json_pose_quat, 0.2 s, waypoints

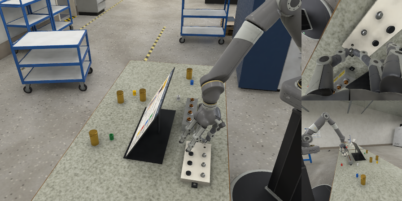R 552 -121 68, 0 0 -100, 100 -7 0, 7, tips 0 -18 175, 30 106 171, 0 13 177, -30 104 171. Base. Camera 1185 576 854, -39 -75 -54, -88 47 -2
{"arm": {"position": [0.552, -0.121, 0.068], "rotation": [0.002, 0.733, 0.680, -0.001], "gripper": 0.007, "thumb": [0.000, -0.018, 0.175], "index": [0.030, 0.106, 0.171], "middle": [0.000, 0.013, 0.177], "ring": [-0.030, 0.104, 0.171]}, "base": [0.000, 0.000, 0.000]}

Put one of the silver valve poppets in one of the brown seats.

{"arm": {"position": [0.537, -0.151, 0.078], "rotation": [0.001, 0.733, 0.680, -0.001], "gripper": 0.000, "thumb": [0.000, -0.012, 0.173], "index": [0.030, 0.101, 0.174], "middle": [0.000, 0.003, 0.174], "ring": [-0.030, 0.095, 0.175]}}
